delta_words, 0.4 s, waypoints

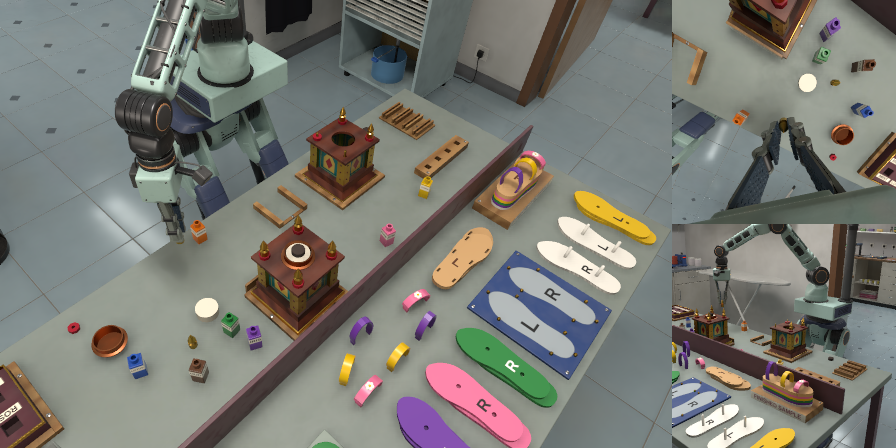R -275 781 657, 1 100 -1, 4 -1 -100, 14. Base. Camera 1746, 4 75 66, 100 -6 0

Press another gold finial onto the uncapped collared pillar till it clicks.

R right 86 up 23 away 114 tipaway 1 close 14 B500500500
